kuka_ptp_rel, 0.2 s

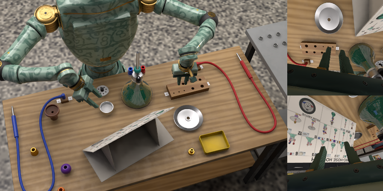R joints 84 53 -71 124 101 -75 -150, 472 -112 283, 29 53 -80, -87 49 0, 46. L joints 81 60 -64 111 131 -128 -95, 462 304 252, 0 0 -100, -18 -98 0, 22. Torso joints 288. Base. Camera 1387 -222 1719, -51 19 -84, 30 95 3

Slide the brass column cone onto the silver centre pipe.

R: PTP_REL {A1 0.25, A2 2.35, A3 -1.68, A4 -0.06, A5 -0.52, A6 -2.37, A7 7.47}
R: GRIP(60.0)
L: PTP_REL {A1 0.01, A2 -0.06, A3 -0.02, A4 -0.08, A5 -0.01, A6 -0.02, A7 -0.01}
